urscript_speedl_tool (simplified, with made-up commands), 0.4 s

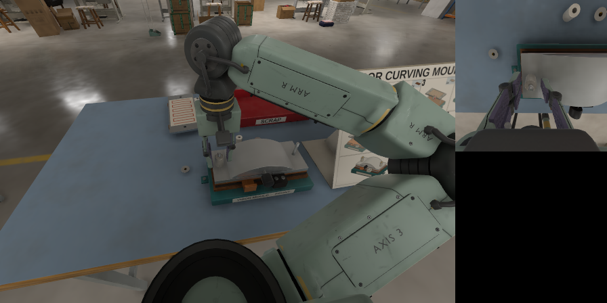R -21 333 287, -1 100 0, 99 1 17, 37. Base. Head -10 48. Camera 1285, 0 74 67, 100 0 0

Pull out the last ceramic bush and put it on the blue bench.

speedl(in_tool([0.000, 0.000, 0.002, 0.00, 0.00, 0.00]), a=5)
rq_move(234)
set_base([0.000, 0.000, 0.000])
set_head([0.00, 0.00])
